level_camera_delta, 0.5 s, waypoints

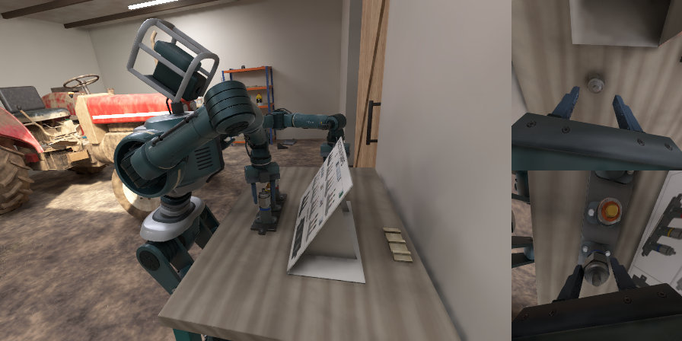R -6 394 763, 0 100 0, 98 0 18, 50. L 297 404 969, 0 100 0, -90 0 44, 62. Base. Camera 495, -3 35 93, 100 9 0

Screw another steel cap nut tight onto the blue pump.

R500500501500439500500 L500500500500500500501 B500500500
